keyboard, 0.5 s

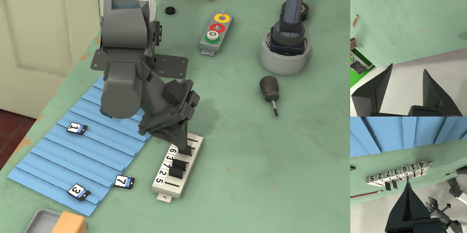R 33 758 676, 69 70 -17, 32 -9 95, 1. L 462 682 629, -22 78 -58, 87 43 25, 75. Camera 801, 2 71 70, 100 -3 0

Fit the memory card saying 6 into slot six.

R> d1 f6 w2 k4 j2 x1
